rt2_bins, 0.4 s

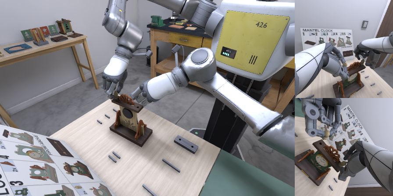R 632 -206 190, 18 -13 -97, 86 51 9, 15, tips 16 29 122, 18 73 124, 7 47 80, -11 44 71. L 591 -105 217, 20 -64 -74, -98 -14 -14, 3, tips 17 -36 122, 21 -62 124, 7 -49 68, -11 -47 60. Base. Camera 817 249 539, -47 -63 -61, -79 62 -2

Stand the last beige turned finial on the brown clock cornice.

0 128 128 128 128 128 128 217 128 128 128 128 128 128 128 128 128 128 128 128 132 126 120 120 149 149 255 128 131 129 127 125 130 128 128 128 128 128 128 128 128 128
